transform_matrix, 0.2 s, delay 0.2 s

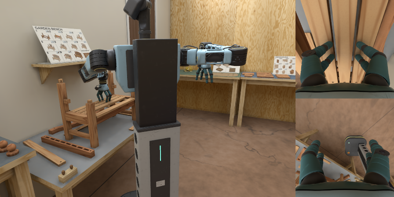R 218 -470 410, 0 0 -100, -100 0 0, 112, tips 19 -66 131, 19 66 131, -19 66 131, -19 -66 131. L 605 202 230, 0 0 -100, 71 71 0, 54, tips 19 34 131, 19 -36 131, -19 -35 131, -19 36 131. Base. Camera -915 273 648, 92 -27 -27, -29 -96 -3
right matrix: 0.000 -1.000 0.000 0.218 -1.000 0.000 0.000 -0.470 0.000 0.000 -1.000 0.410; gripper: 0.112; thumb: 0.019 -0.066 0.131; index: 0.019 0.066 0.131; middle: -0.019 0.066 0.131; ring: -0.019 -0.066 0.131
left matrix: -0.709 0.706 -0.003 0.605 0.706 0.709 -0.003 0.202 0.000 -0.004 -1.000 0.230; gripper: 0.054; thumb: 0.019 0.034 0.131; index: 0.019 -0.036 0.131; middle: -0.019 -0.035 0.131; ring: -0.019 0.036 0.131
base: 0.000 0.000 0.000

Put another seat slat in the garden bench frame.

right matrix: 0.000 -1.000 0.000 0.218 -1.000 0.000 -0.002 -0.470 0.002 0.000 -1.000 0.410
left matrix: -0.709 0.705 -0.003 0.605 0.705 0.709 -0.008 0.203 -0.003 -0.007 -1.000 0.236; gripper: 0.059; thumb: 0.018 0.039 0.131; index: 0.019 -0.039 0.131; middle: -0.019 -0.038 0.131; ring: -0.019 0.038 0.131
